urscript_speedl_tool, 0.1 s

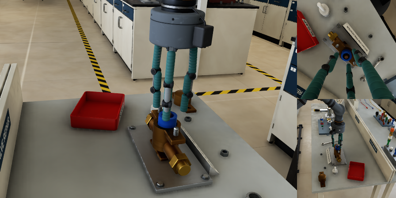R 59 277 564, 0 100 0, 95 0 30, 53. Camera 396, 2 42 91, 100 -6 0

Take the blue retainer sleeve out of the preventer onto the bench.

speedl(in_tool([0.001, 0.001, 0.063, 0.00, 0.00, 0.00]), a=5)
rq_move(151)
